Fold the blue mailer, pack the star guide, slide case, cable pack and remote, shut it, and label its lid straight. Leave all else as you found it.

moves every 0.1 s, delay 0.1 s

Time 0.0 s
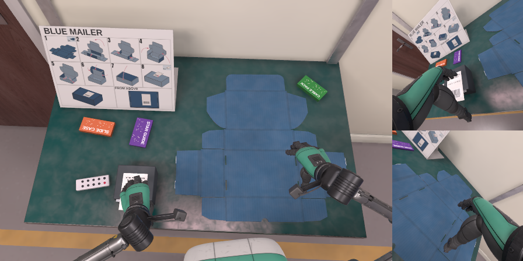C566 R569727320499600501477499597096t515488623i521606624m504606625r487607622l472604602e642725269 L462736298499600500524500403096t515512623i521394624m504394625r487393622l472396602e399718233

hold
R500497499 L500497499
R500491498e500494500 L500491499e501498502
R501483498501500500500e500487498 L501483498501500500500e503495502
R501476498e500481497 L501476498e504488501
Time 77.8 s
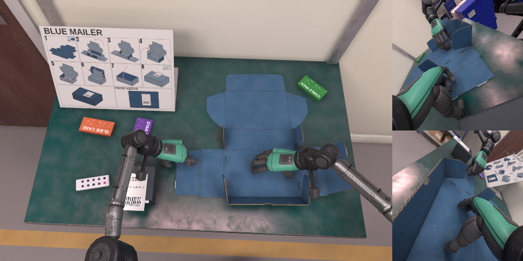C566 R559762329497600502402497519096t515490622i522606624m504606625r488607622l472603603e639715264 L484768334509599494400509498030t516485607i516422608m506457574r490460566l478461560e446709260

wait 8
Rm500505501
hold
hold
hold
Rm501505500
hold
hold
L502505502
L505508502
L509508502
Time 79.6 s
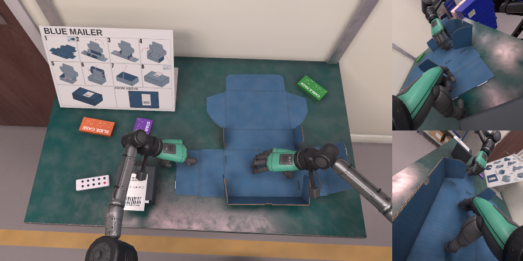C566 R559762329497600502402497519096t515490622i522606624m504607625r488607622l472603603e639715264 L484768334509599494400509498030t516485607i516422608m506457574r490460566l478461560e447709260

L512505502
L515502502
L515502502t499499500e501499502
L511501502
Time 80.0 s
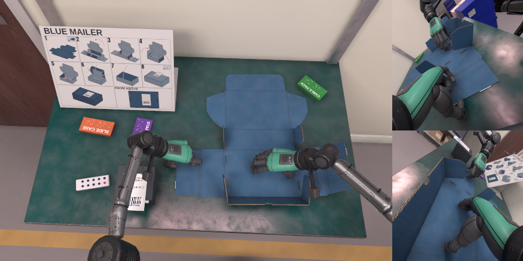C566 R559762329497600502402497519096t515490622i522606624m504607625r488607622l472603603e639715264 L488770334509599494400509498030t516485607i516422608m506457574r490460566l478461560e448710260

Rt498503501 L508500502t499496499
Rm501506501 L507495502
L508489502t500494498
L510483502t500493497
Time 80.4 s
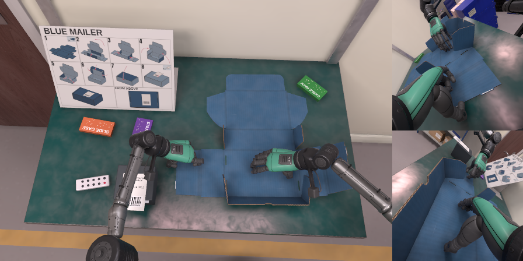C566 R559762329497600502402496519096t515488622i522606624m504605625r488607622l472603603e639715264 L489769334508599494400508497034t516489609i516422608m506457574r490460566l478461560e447709260

L513479501t499492496
Rm501508501 L517478501t499491495
L520481501499501499500t499490495
L510495502t499491495
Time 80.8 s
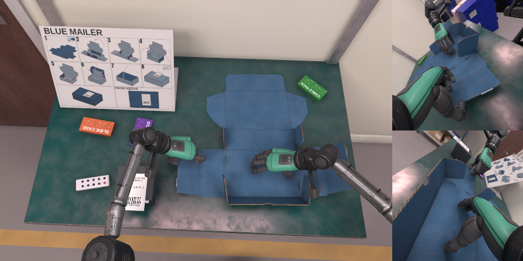C566 R559762329497600502402496519096t515488622i522606624m504605625r488607622l472603603e639715264 L490761334508600494400508497034t516488609i516422608m506457574r490460566l478461560e445707260

Rm501508500 L496512502t499492496
L484528502
Rm501508499 L480533502
L486524503t499498498
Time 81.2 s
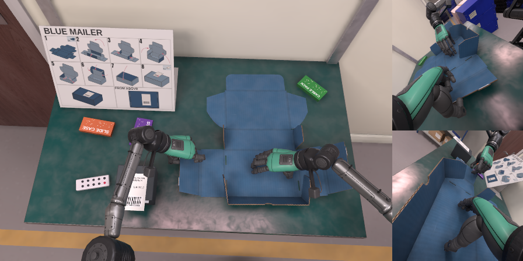C566 R559762329497600502402496519096t515490623i522606624m504606626r488607622l472603603e639715264 L489761334508599494400508497026t516481605i516422608m506457574r490460566l478461560e446707260

L493511503t499501499
Rt499502500m501507500 Lt500505502
Rm501507500 Lt501506503
Lt501505502
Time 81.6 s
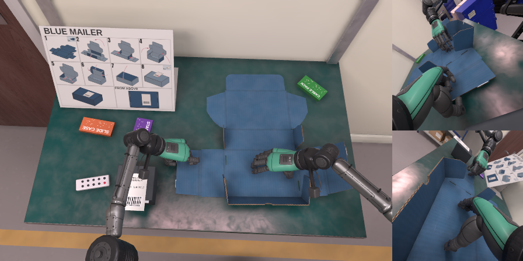C566 R559762329497600502402497519096t515491623i522606624m504607625r488607622l472603603e639715264 L486767334509599493400509498025t515479605i516422608m506457574r490460566l478461560e447709260

hold
hold
L498501502
hold
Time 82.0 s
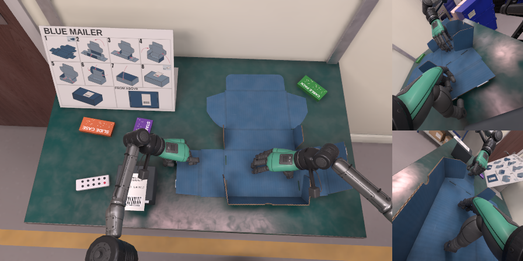C566 R559762329497600502402497519096t516490622i522606624m504607625r488607622l472603603e639715264 L485767334509599493400509498029t516484607i516422608m506457574r490460566l478461560e447709260

Rm501506500
hold
hold
hold
hold
Rm500506500
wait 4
L501508502
L502513502
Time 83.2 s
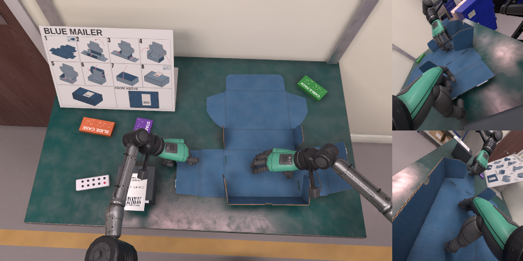C566 R559762329497600502402497519096t515490622i522606624m504607625r488607622l472603603e639715264 L485766334509599493400509498030t516484607i516422608m506457574r490460566l478461560e447708260

Rm501506501 L505512502
L508505502
L510502501i500499500
L510500502
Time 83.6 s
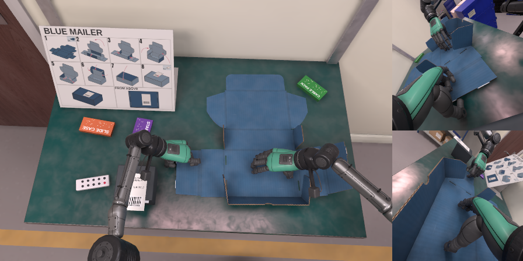C566 R559762329497600502402497519096t515490622i522606624m504607625r488607622l472603603e639715264 L487769334509599493400509498029t516484607i516422608m506457574r490460566l478461560e448710261

L510490502e496494500
L512477502
Rt498503501 L517465501
Rm500507500 L524459501
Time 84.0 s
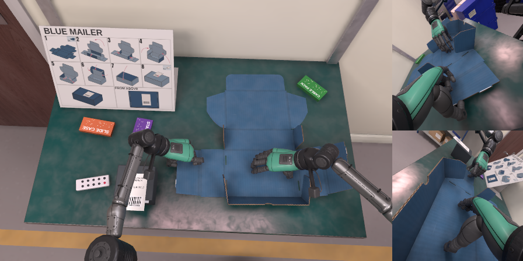C566 R559762329497600502402496519096t516489622i522606624m504606626r488607622l472603603e639715264 L489765334508599494400508498033t516487608i516421608m506457574r490460566l478461560e446708260

L531460501t500496499
L535464501
L535472501
L532480502
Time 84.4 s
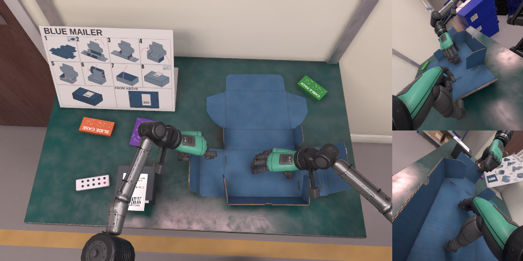C566 R559762329497600502402497519096t515490623i522606624m504606625r488607622l472603603e639715264 L500749334508599494400508498030t516484607i516421608m506457574r490460566l478461560e446704262

L530486502
L530488502e509496509
Rm501507499 L529492502e509496509
L530495502
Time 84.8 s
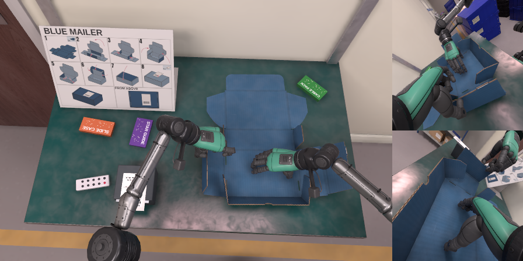C566 R559762329497600502402497519096t515490623i522606624m504606625r488607622l472603603e639715264 L513741334508599494400508498029t515483607i516421608m506457574r490460566l478461560e449703266

L531499502
L530497503t501500500
Rm501506501 L519486503
L507473502t500501500
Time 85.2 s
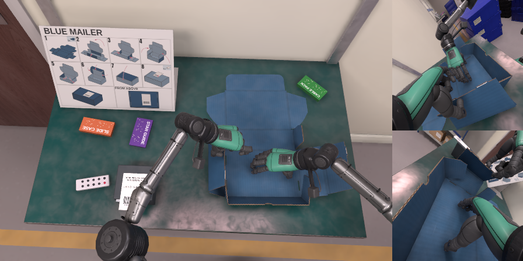C566 R559762329498600502402497519096t515490623i522606624m504608624r488607622l472603603e639715264 L525739334508599494400508498029t516483607i516421608m506457574r490460566l478461560e454703269

Rm500505501 L500467502499500499500
L499472501
L499483502
Rm500504501
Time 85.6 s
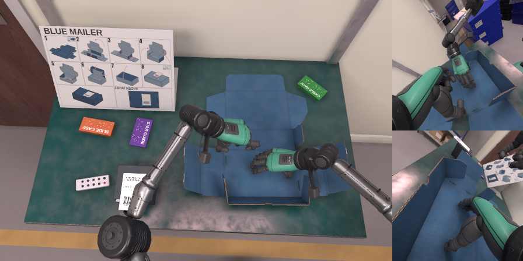C566 R559762329497600502402497519096t515490623i522606624m504608625r488607622l472603603e639715264 L527727333509599493400509498030t516484607i516421608m506457574r490460566l478461560e455699271

hold
Rt499502500 L499502503500500500500
hold
Rm501504501 L500502503
Rt499504501m501503501
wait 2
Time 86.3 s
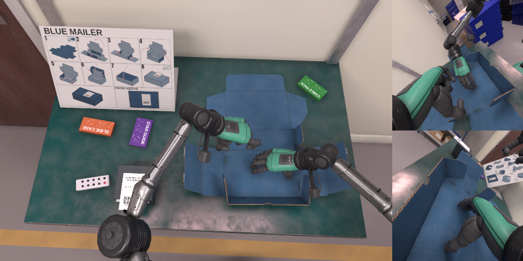C566 R559762329497600502402497519096t515489623i522606624m504607625r488607622l472603603e639715264 L527725333509599494400509498030t516484607i516421608m506457574r490460566l478461560e455698272

Rt499504501
Rm500503501
hold
Rm500502501
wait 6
Rm500501501
hold
Rt499503501
Rm501501502
hold
hold
Rt499503500
hold
hold
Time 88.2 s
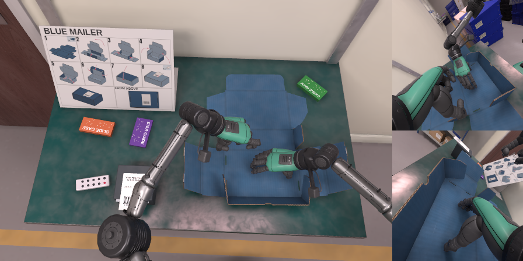C566 R559762329497600502402496519096t515489623i522606624m504607625r488607622l472603603e639715264 L527725333509599494400509498030t516484607i516421608m506457574r490460566l478461560e455698272

Lt500501501i500499502
Lt501505508i500494510m500499511r500501505l501500501
Rm500500501 Lt502513515i502484516m499488532r499499524l502503513
Lt499522515i503478513m498461547r497474550l499491538
Lt500522509i504484507m498441539r497446550l493460547
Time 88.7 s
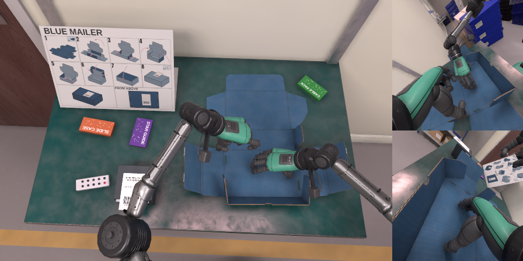C566 R559762329497600502402497519096t515489622i522606624m504607625r488607622l472603603e639715264 L527725333509599494400509498040t517489615i516414618m506456587r490462573l479462563e455698272

Lt499514502i504493502m499456520r498436530l491435529
Lt499506500i503497500m500475503l494444506
Lt498503499i501497499m500488499r501480498l498473495
Lm500492499r500493499l501490495
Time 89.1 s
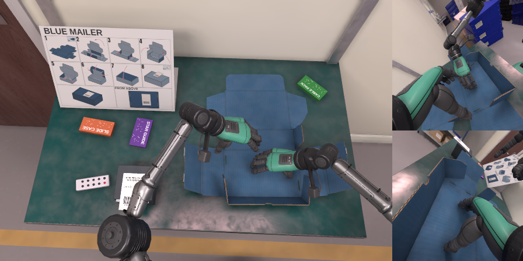C566 R559762329497600502402497519096t515489622i522606624m504607625r488607622l472603603e639715264 L527725333509599494400509498096t516511624i521397625m504402626r487400623l471406607e455698272

Rm501499502 Ll500496498
hold
hold
hold
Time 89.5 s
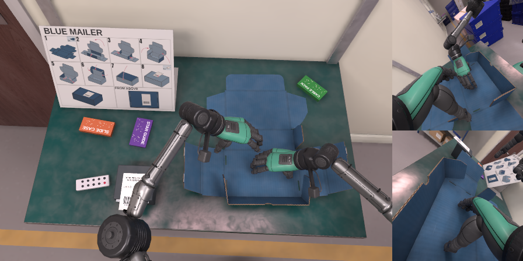C566 R559762329497600502402497519096t515489622i522606624m504607625r488607622l472603603e639715264 L527725333509599494400509498096t515512623i521394624m504394625r487393622l472396602e455698272

hold
L498504507501500501500t500491501i500508501m500504500r500503500l501502501
L497508512503500501500t500486501i500513501m500509500r500509500l501506503
L496510516505500501500t500484501i500515501m500512500r500511500l501508504
L495512518506500502500t500486500i500513500m500512500r500511500e502498502
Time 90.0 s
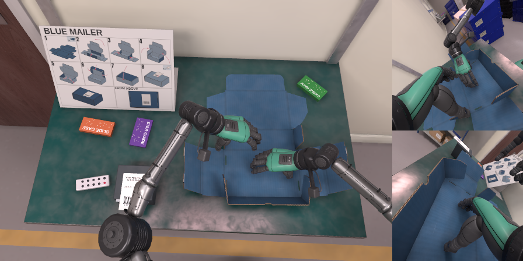C566 R559762329497600502402497519096t515489622i522606624m504607625r488607622l472603603e639715264 L526727336508600496400508498085t515502624i521404625m504400625r487399622l472400604e456698272

L495513519506500502500t500486500i500513500m500512500r500511500l500506503
Rm500498502 L494513521507500502500t500486500i500512500m500512500r500511500l500507503
L494515521507501502500t500487500i500512500m500512500r500511500l500508502
L494515522507501502500t500495500i500510500m500512500r500511500l500511501
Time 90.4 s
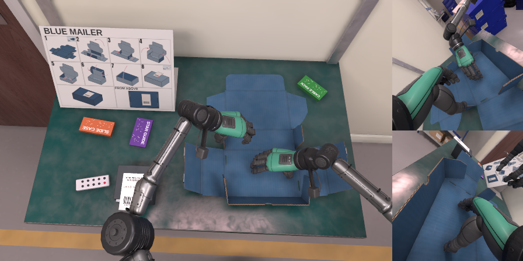C566 R559762329497600502402497519096t515489622i522606624m504607625r488607622l472603603e639715264 L525731342506600504400506499056t515487624i521418625m504413625r487411622l472407608e457698273

L494515522507500502500t500498500i500505500m500511500r500512500l500512500
L494515522508500503500t500499500i500503500m500505500r500505500l500512500
L494516521508500503500m500504500r500506500l500506500
L495518520508500503500t500498500l500504500
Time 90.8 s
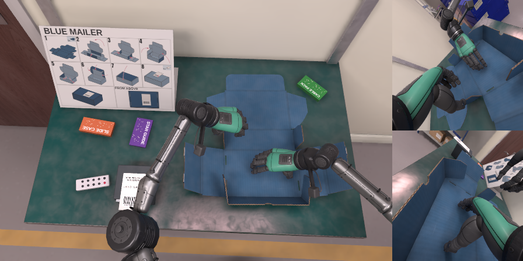C566 R559762329497600502402497519096t515489622i522606624m504607625r488607622l472603603e639715264 L522737352502599516400502500039t515481624i521427625m504426625r487424622l473423609e460699274

L495520517506500502500i500502500
L497521514505500501500t501489498i500507499m500503499
L497522511t500499500i500501500m500501500
L498521507i500498500m500499500
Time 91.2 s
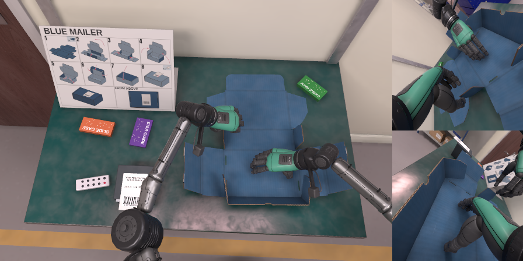C566 R559762329497600502402497519096t515489622i522606624m504607625r488607622l472603603e639715264 L521745358500597524400500500030t515475623i521432625m504429625r487427622l472425609e462701275

L499519505t500504501
Rm501498502 L499517503m500499500
L499515502
Rm501497502 L499512502
